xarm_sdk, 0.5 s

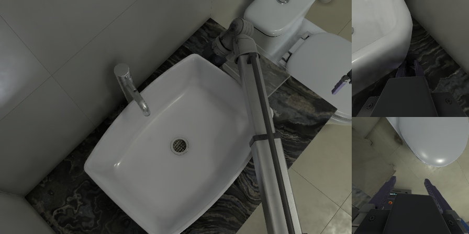R 793 -170 731, 0 0 -100, 0 -100 0, 80. L 861 385 795, -23 64 -73, 94 33 -1, 21. Camera 310 420 1862, 35 3 -94, -4 -100 -4
right.set_servo_cartesian([792.9, -170.3, 730.6, 180.0, 0.1, 0.0])
right.set_gripper_position(850)
left.set_servo_cartesian([860.9, 385.1, 794.8, -179.3, -43.1, 108.7])
left.set_gripper_position(227)

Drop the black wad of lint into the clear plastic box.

right.set_servo_cartesian([793.2, -170.3, 730.0, 180.0, 0.1, 0.0])
left.set_servo_cartesian([873.3, 365.5, 810.7, -178.4, -48.4, 101.2])
left.set_gripper_position(198)
